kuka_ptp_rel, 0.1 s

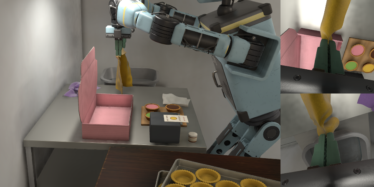R joints 126 29 -87 80 99 -101 -32, 561 -168 240, 1 -1 -100, 100 -10 1, 1. L joints 126 5 -87 61 99 -100 -36, 569 12 242, 0 0 -100, -100 5 0, 2. Torso joints 434. Base. Camera 460 1450 580, 0 -94 -35, -100 -1 3

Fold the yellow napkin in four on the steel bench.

R: PTP_REL {A1 0.44, A2 -0.40, A3 0.33, A4 -1.03, A5 0.14, A6 -0.69, A7 -1.40}
R: GRIP(0.0)
L: PTP_REL {A1 0.47, A2 -0.26, A3 0.33, A4 -0.86, A5 0.14, A6 -0.65, A7 -0.47}
L: GRIP(0.0)
